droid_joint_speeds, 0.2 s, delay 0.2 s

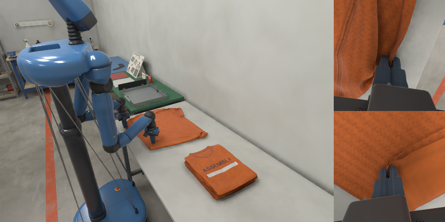R joints -21 -8 113 3 -99 -28, 375 -89 21, 7 8 -99, 76 -65 0, 3. L joints 7 -28 127 0 -99 -97, 265 240 16, 1 0 -100, -100 0 -1, 5. Torso joints 700. Base. Camera -70 -1230 902, 40 79 -46, 88 -47 -5

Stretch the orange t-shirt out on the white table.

[0.04, -0.05, 0.18, -0.03, -0.11, 0.37, 0.94, -0.01, -0.05, 0.09, 0.00, -0.02, 0.01, 0.93, 0.000, 0.000, 0.000, 0.00]
